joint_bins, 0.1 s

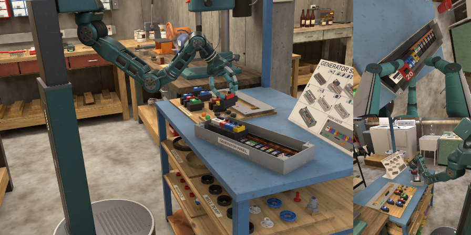R joints 45 46 92 18 -103 98, 488 -442 189, 7 -61 -79, -84 -47 28, 51, tips 0 -30 152, 34 20 153, -27 16 154. Torso joints 602. Base. Camera -310 -1545 576, 42 84 -34, 88 -47 -6

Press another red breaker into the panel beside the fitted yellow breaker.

137 140 100 133 138 115 62 128 128 128 128 128 128 128 128 128 128 128 128 128
